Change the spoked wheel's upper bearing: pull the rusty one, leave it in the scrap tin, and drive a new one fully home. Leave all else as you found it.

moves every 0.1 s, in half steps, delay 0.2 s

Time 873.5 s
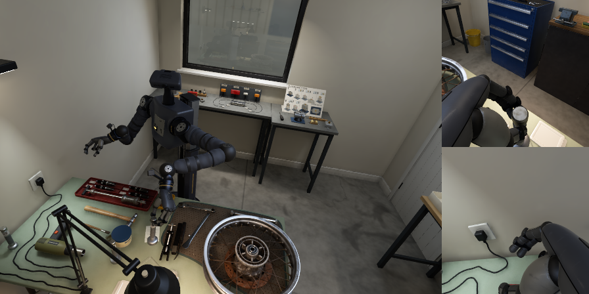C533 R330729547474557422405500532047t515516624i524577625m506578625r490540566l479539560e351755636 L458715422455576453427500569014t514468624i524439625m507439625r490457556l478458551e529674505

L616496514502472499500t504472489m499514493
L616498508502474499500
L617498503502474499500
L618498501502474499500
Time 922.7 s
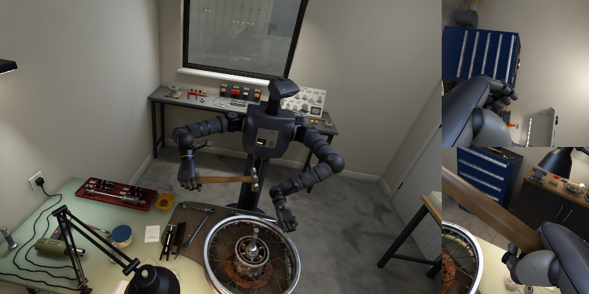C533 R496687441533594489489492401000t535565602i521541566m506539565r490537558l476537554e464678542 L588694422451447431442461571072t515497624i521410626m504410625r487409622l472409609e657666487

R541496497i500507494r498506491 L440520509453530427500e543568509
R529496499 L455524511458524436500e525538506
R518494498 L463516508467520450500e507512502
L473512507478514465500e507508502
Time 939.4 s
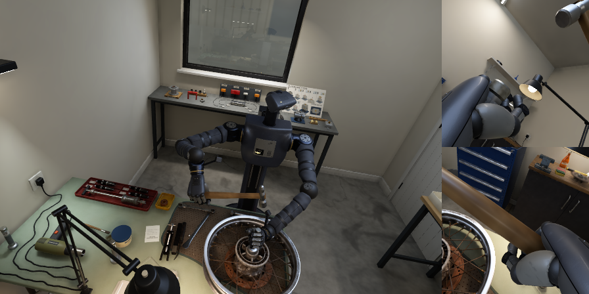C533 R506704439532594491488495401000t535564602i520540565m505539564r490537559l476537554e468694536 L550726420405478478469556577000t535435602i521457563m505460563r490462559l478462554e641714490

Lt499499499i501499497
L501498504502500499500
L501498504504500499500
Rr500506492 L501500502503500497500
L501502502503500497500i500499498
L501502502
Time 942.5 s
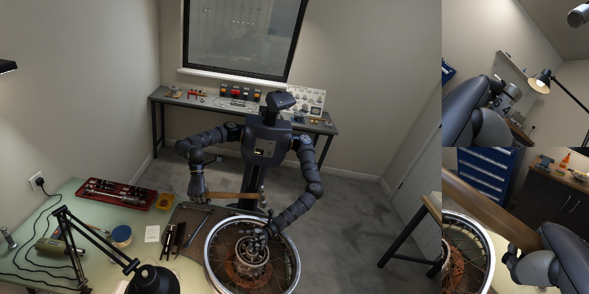C533 R506704439532594491488495401000t535564602i521540565m506539564r490537559l477537554e468694536 L555731422404484476471547583090t515505625i521401626m504401625r488399622l472402606e650713489

L527508510537502492500t499500500i501500500m499500500r500506500l499501501
Rr499506493 L525508511537502492500t500486500i500507500m500503500r500505500l499501500
L525504511533502491500t500497500i500504500m500505500r500504500l499500499
L523502511529504492500t500492500i500510500m500512500r500510500l500507500
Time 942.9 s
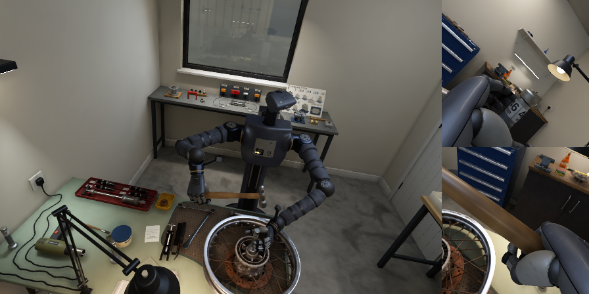C533 R506704439532594491488495401000t535564602i520540565m506539564r490537559l477537554e468694536 L562734424404496474474524593068t515495625i521412626m504412625r488412622l473413610e662706489

L518502509523502494500t500501499i500501500m500503500r500505500l500502499
L511500507516502497500t501480497i500510499m500504499r500504500l500503499
L506500504t500500499i500503500m500503500r500502500l499498499
L503500501502500499500t500499500i500501500m500501500l500502500
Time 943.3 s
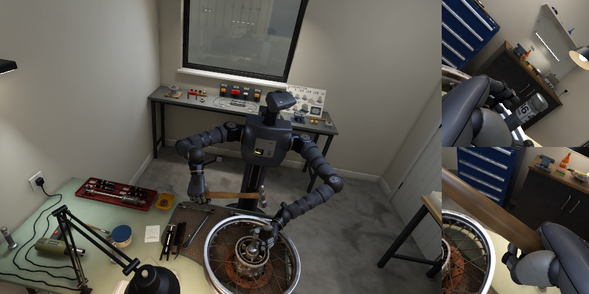C533 R506704440532594491488495401000t535564602i520540565m506539565r490537559l477537554e468694536 L567736426403507476476504597056t515489625i521418626m504419625r488420622l473419610e670699490

Lt499505501i500499500m500503501
Lm500502500l500502500
Lm500502500
Li500501500
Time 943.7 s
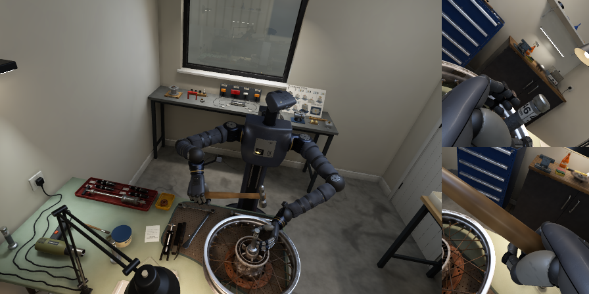C533 R506704439532594491488495401000t535564602i520540565m506539565r490537559l477537555e468694536 L567736427403508477477500597049t515485624i521421625m504421626r488421622l473420610e671698490

L499500498t500499500m500501500r500501500l500499500
Rr499506492 L497500497t500491500i500509500m500509500r500510500l500508500
Ri500506493 Lt500488500i500512500m500512500r500512500l500510500
Lt500488500i500512500m500512500r500512500l500510500
L501498502t500488500i500512500m500513500r500513500l500511500
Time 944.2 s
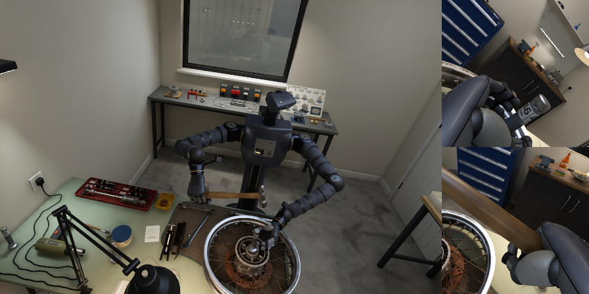C533 R506704440532594491488495401000t535564602i520540565m506539565r490537559l477537555e468694536 L567736426403508477476501597044t515483625i521424625m504424625r488424622l472421610e670698490

Rm500509496 Lt500489500i500511500m500508500r500508500l500512500
Lt500496500i500506500m500500499r500506499l500506499
Lt501488496i500505498m500503498l500506499
Lt503469487i499513494m500508496r500505498
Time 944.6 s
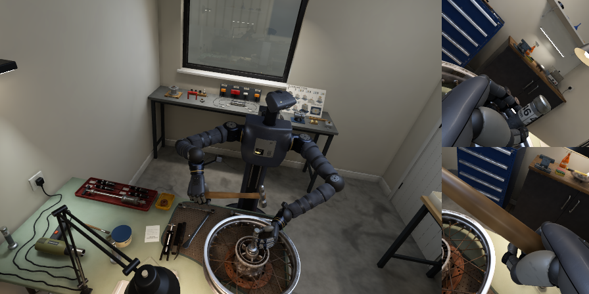C533 R506704439532594491488495401000t535564602i520540565m506539564r490537559l477537555e468694536 L567736426403508476476501597018t515471625i521438626m504438626r487438623l472436610e670698490

Lt506457477i499520490m501513495r501506498
Lt506457477i499522490m501513495
Rm499509496 Lt506456474i499526488m501514494r501508497
Li499527487m500516493
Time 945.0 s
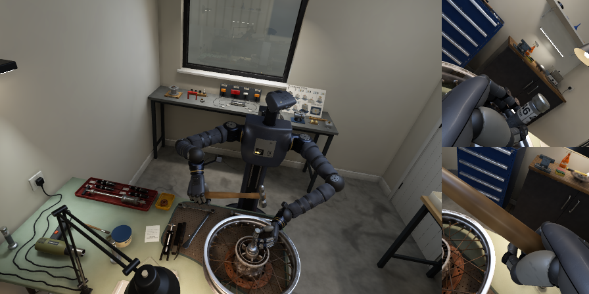C533 R506704440532594491488495401000t535564602i520540565m506539564r490537559l477537555e468694536 L567736426403508476476501597014t516467624i521439625m504439625r487439622l472442609e670698490

Lt504458475
Lt504459476m501515493
Lt503461478i500527488
Rl502502499 Lt503462479i501526488
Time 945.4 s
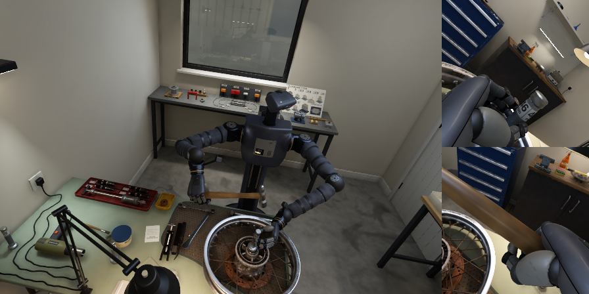C533 R506704440532594491488495401000t535564602i520540565m505539564r490537559l477537555e468694536 L567736426403508476476501597012t517465623i519438625m503438625r487439622l472442609e670698490

Lt502464481i500525489m501514494r501507497
L501498502
Rm500509496 L500496500
L502494499t502464482i499524490r501506498
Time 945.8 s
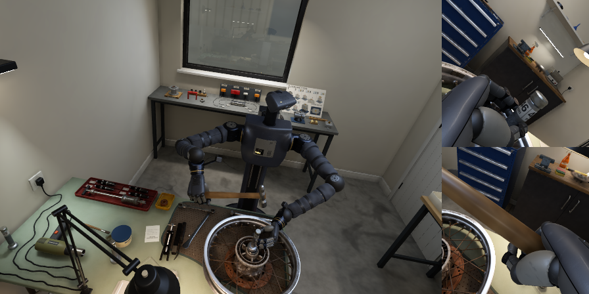C533 R506704440532594491488495401000t535564602i520540565m505539564r490537559l477537554e468694536 L567736426403508477477501597013t517466623i520438625m504438625r487439622l472442609e670698490

L502494499498500501500
L501496502496500499500
L501496504493500498500t501465483
L501496504491500499500
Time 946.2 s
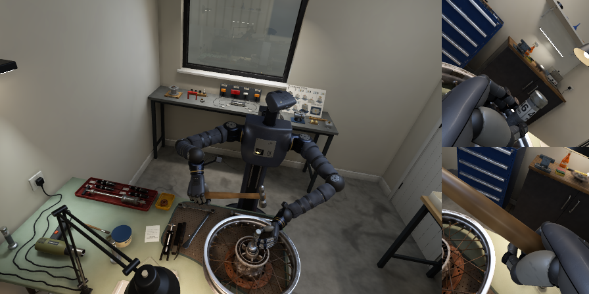C533 R506704439532594491488495401000t535564602i520540565m505539564r490537559l477537554e468694536 L567736426403508477477502597013t517466624i520438626m504439625r487439622l472442609e670698490

L501498504489500499500
L501498504487500500500
L501498502489500499500t500466483i500523490m501513494
Rm500509497 L501496502494500500500
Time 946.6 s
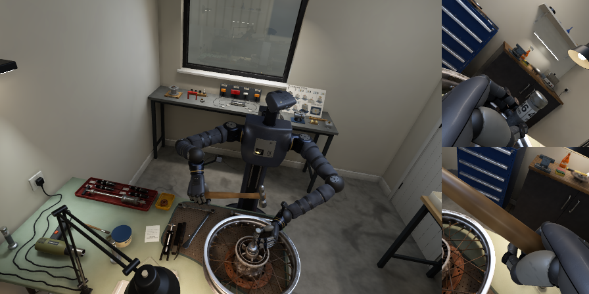C533 R506704439532594491488495401000t535564602i520540565m505539564r490537559l477537554e468694536 L567736426403508476477509597013t516466624i520438626m504439625r487440622l472442609e670699490

L501496502496500499500
hold
Lt502465482i494517492r501507498
L501500502
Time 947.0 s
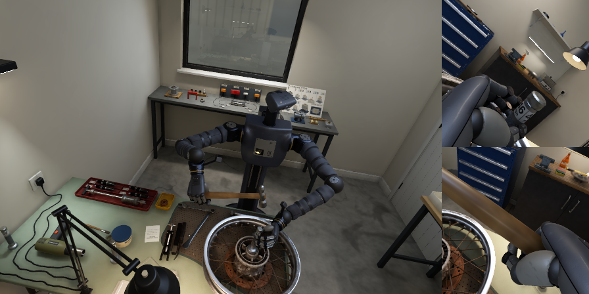C533 R506704439532594491488495401000t535564602i520540565m505539564r490537559l477537554e468694536 L567735426403507476477514596010t515466623i526442624m504440625r488439622l472442609e670700490

L501502502
L499506503t504464482i498520491m501513494r501508497
L499510503500500500500t504464481i499521490m501514493r501509497
L501512504t503468483i501520491m501514493r501510496l501503500
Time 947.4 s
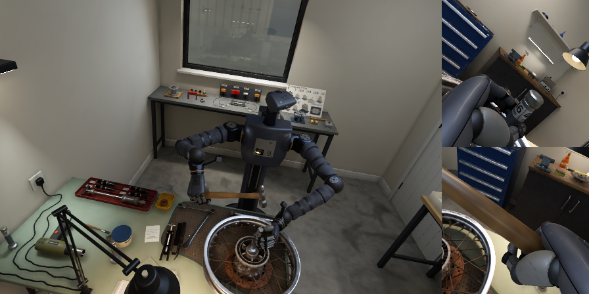C533 R506704440532594491488495401000t535564602i520540565m505539564r490537559l477537554e468694536 L567735426403507476477514596009t514464623i520441624m504440625r488439622l472442609e670700490

L501506502t506477487i502517493m500505499r500501500l501501500
Lt504484492i500513495m500503500
Lt503491496i500510497m499502501r499497502
Lt502493497i496508497l500499500
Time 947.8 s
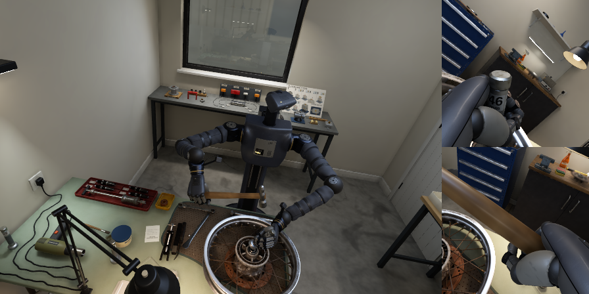C533 R506704439532594491488495401000t535564602i520540565m505539564r490537559l477537554e468694536 L567737426403507476477514596000t515450618i523446623m505447622r489447619l473444609e670701490

Lt500513506i499496501m500496502r499497502l500498500
Lt500513506i500498501m500496502
Lt501512505
R501498502500500500500r500506492
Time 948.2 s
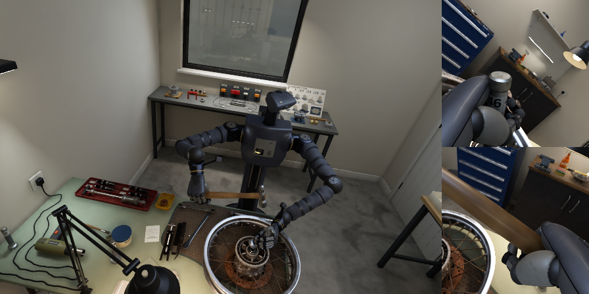C533 R506704440532594491488495401000t535564602i520540565m505539564r490537559l477537554e468694536 L567737426403507476477514596000t514453621i521444625m504446624r488444621l473442609e670701490

Lt506500501i500494502m500498501
Lt529488496i502470502m500487505r499492502l499498501
Ri500506492 Lt545470483i504437491m499448504r497467504l496490502
Rm500509496 Lt543455467i505430477m500418487r496435493l488464496
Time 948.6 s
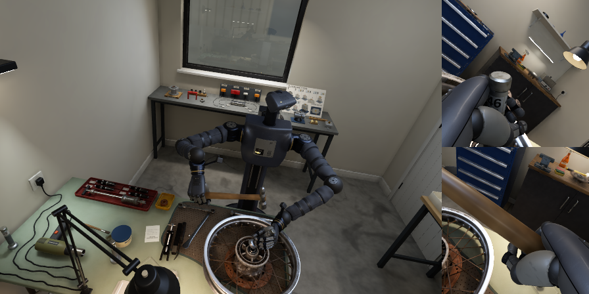C533 R506704440530595492488495401000t535564602i520540565m505539564r490537559l477537554e468694536 L567737426403507476477514596006t518462625i521440626m504443626r487443622l473441609e670701490

Rr499506492 Lt519449457i503445471m501422473r497430481l487448484
Lt499460463i502472478m501453473r498445472l491453479
Lt491477480i500491492m501488490r500479486l497474483
Lt494490492i500508507r500493493l501492493
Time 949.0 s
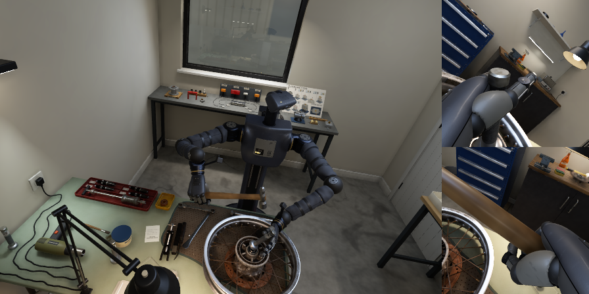C533 R506704440530595492488495401000t535564602i520540565m506539564r490537559l477537554e468694536 L567737426403507476477514596039t570415589i526364604m504357613r483373614l460398602e670701490

Lt488496502i497552521m500532519r501512509
Rl502502500 Lt481506513i495590498m500583511r503559518l504525513
Lt472517519i495585460m501603470r506597490l513567504
Lt470522516i497549448m501575443r506586449l517577472
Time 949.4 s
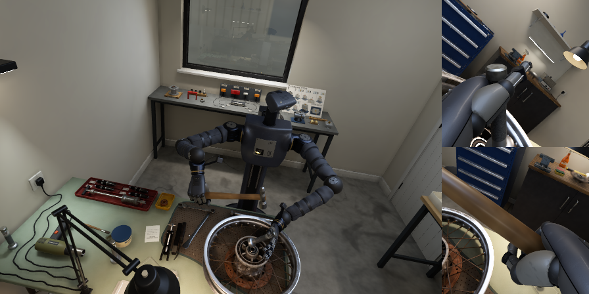C533 R506704439530595492488495401000t535564602i520540565m506539564r490537559l477537554e468694536 L567737426403507476477514596016t571410582i525390618m504369619r483366608l460383591e670702490

Ri501506493 Lt478516510r504545442l512552452
Lt489510505i500500488l507517463
Lt496505502i500500494m500500493r500499488l502500483
Lt497502500i500499495m500499495r500500494l501499493
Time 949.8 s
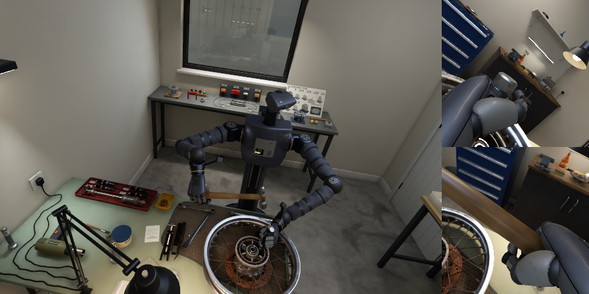C533 R506704440530595492488495401000t535564602i521540565m506539564r490537559l477537555e468694536 L567737427403507476477514596000t537431601i521459569m505461571r490464567l477464564e670701490

Lt497501499i500499497m500499495r500500494
Ri500506493 Lt497502499i500499498m500499497r500499495l501499493
Lt498503499i500499498r500498495l501499493
Rr499506492 Lr500498495l501499492
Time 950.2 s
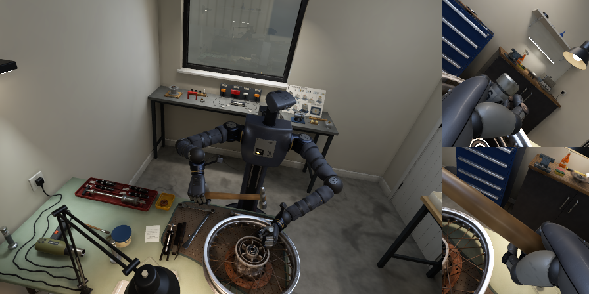C533 R506704440530595492488495401000t535564602i521540565m506539564r490537559l477537555e468694536 L567737426403507476477514596000t534434602i521459564m505460564r490464561l478464559e670701490

Lt500500499r500498494l501498493
Lt501499500l500498492
Li500499499r499497494
Rm500509497 Lt501499501
Lt501498500l500497491
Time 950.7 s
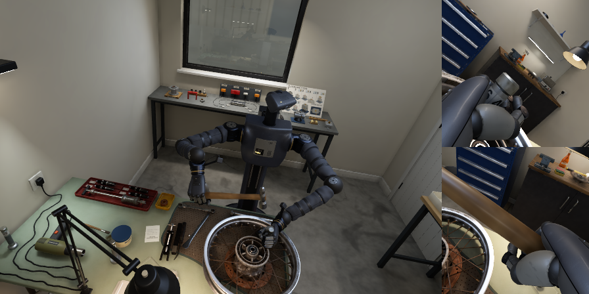C533 R506704440530595492488495401000t535564602i520540565m506539564r490537559l477537555e468694536 L567737426403507476477514596000t534436601i521458564m505460564r491464561l478464559e670701490

Lm501500499
Lr499496494
Ll500496490
Lm500499500
Rl502502499 Lr499496493
Lt499499499
Lr499495493l500496489
hold
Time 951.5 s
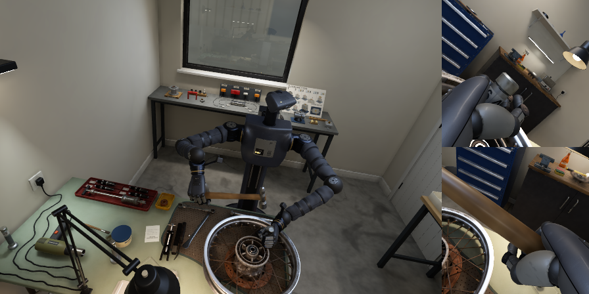C533 R506704440530595492488495401000t535564602i520540565m506539564r490537559l477537555e468694536 L567737426403507476477514596000t535435602i521458564m506460564r490463560l478464558e670701490

hold
hold
Lm499500500r499495492
Ll500497488
Lr499494492
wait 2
Lt500499500m500501499
Rm499509497 Ll499497488
Ll499497487
Li500500498m501500500
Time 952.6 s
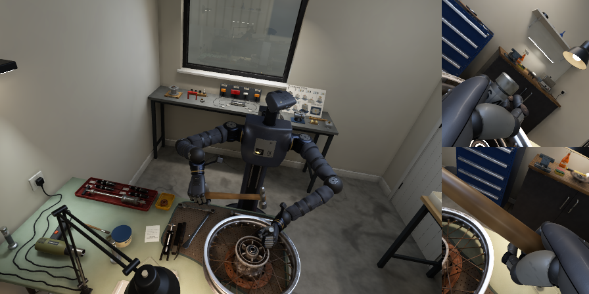C533 R506704440530595492488495401000t535564602i520540565m506539564r490537559l477537554e468694536 L567737426403507476477514596000t534435602i521458564m505460564r490463560l478464558e670701490

Lt500498499l500497487
hold
hold
Lr500494491
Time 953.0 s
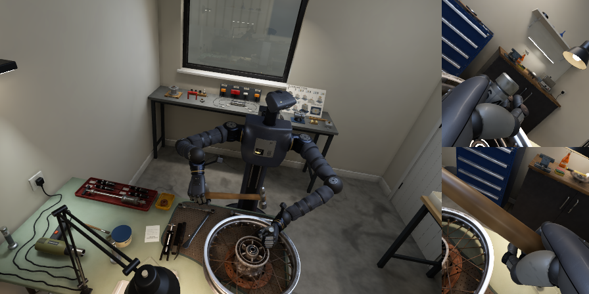C533 R506704440530595492488495401000t535564602i520540565m505539564r490537559l477538554e468694536 L567737426403507476477514596000t534435602i521458563m506460564r490463560l478464558e670701490

hold
Lt500499498
Li500500499l499496487
Ri500507493l502501500
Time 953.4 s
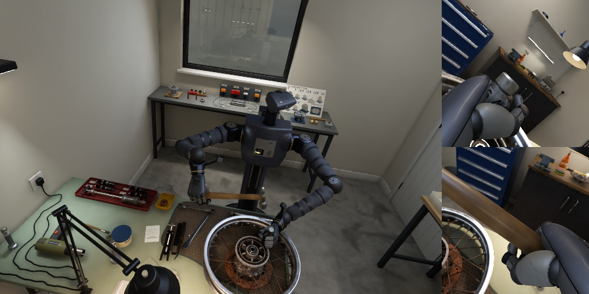C533 R506704440530595492488495401000t535564602i520540565m505539564r490537559l477538554e468694536 L567737426403507476477514596000t535435602i521458563m506460564r490463560l478465558e670701490

Rm500509496
hold
Lm499499500
hold
hold
Lt499499500l498497487
hold
Rm500509497 Li501499500
Lr499494491
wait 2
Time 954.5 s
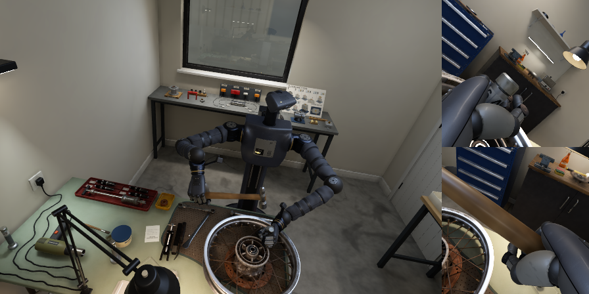C533 R506704440530595492488495401000t535564602i520540565m505539564r490537559l477537554e468694536 L567737426403507476477514596000t534435602i521458563m505459564r490463560l478465558e670701490

Li500500499m501501500
hold
Li499500499
Ll499495488
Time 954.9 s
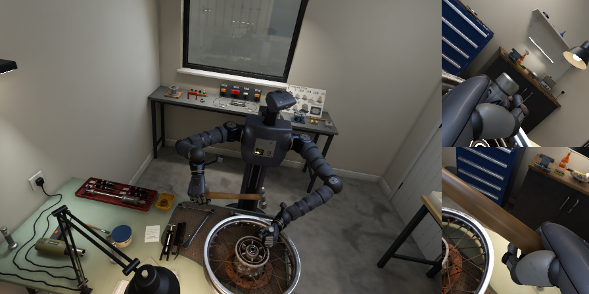C533 R506704440530595492488495401000t535564602i520540565m505539564r490537559l477537554e468694536 L567737427403507476477514596000t534435602i521458564m505459564r490463560l478466557e670701490

hold
Lt500499500
L498500501
hold
L498500501
L498500501
L496500501t500498499r498494491
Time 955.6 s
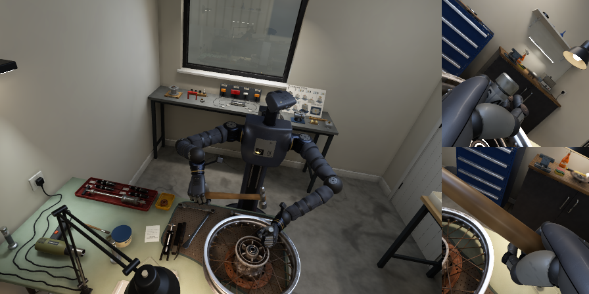C533 R506704440530595492488495401000t535564602i520540565m505539564r490537559l477537554e468694536 L567737426403507476477514596000t534435602i520458563m506460564r490463560l478466557e669701490

hold
L498500501
L498500501
L498502501t500499498l500495488
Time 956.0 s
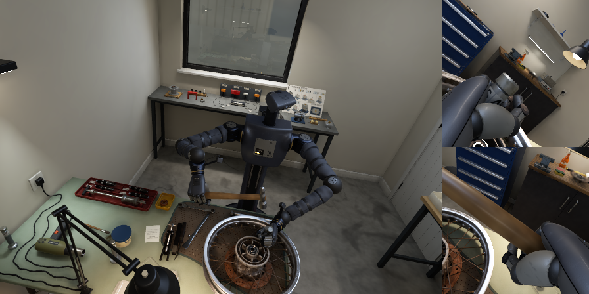C533 R506704440530595492488495401000t535564602i520540565m505539564r490537559l477537554e468694536 L566737426403507476477514596000t535435602i520458563m506460564r490463560l478466557e669702490

L498502501
L498502501
L498502501
L498502501t499499499
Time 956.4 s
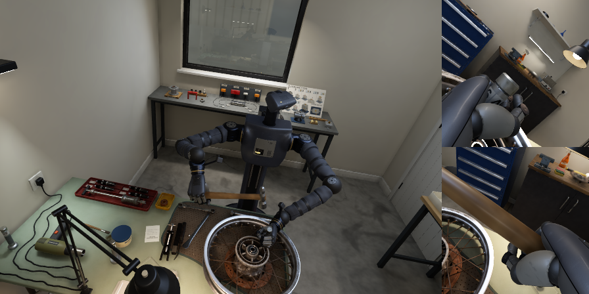C533 R506704440530595492488495401000t535564602i520540565m505539564r490537559l477537554e468694536 L565737427403507476477514596000t535434601i520458563m506460564r490463560l478466557e668702490

L498502501i501500500
L498502501r499494490
L498502501
L498502501t499499500l499495489
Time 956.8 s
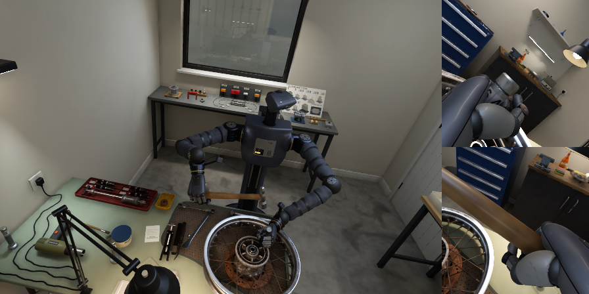C533 R506704440530595492488495401000t535564602i520540565m505539564r490537559l477537554e468694536 L564737426403507475477514596000t534434601i521458564m506460564r490463560l478466557e667702490

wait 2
Li499500499
Lt500499500
Ll500495489
hold
Ri501506493
L499500503
L499494503
L499486503t500498499
L498482501l499495490
L498484501
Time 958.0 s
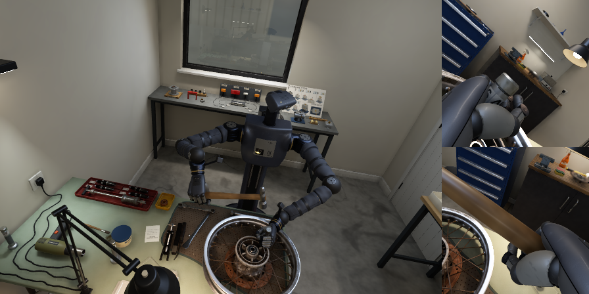C533 R506704440530595492488495401000t535564602i521540565m505539564r490537559l477537554e468694536 L564737426403508476477514596000t534435602i520458563m506460564r490463560l478466557e667702490

Rm500509496 L496482501498500501500t499499498
L493480498496500501500
L484480495492500503500r500494490
L477482493489500506500i501500500
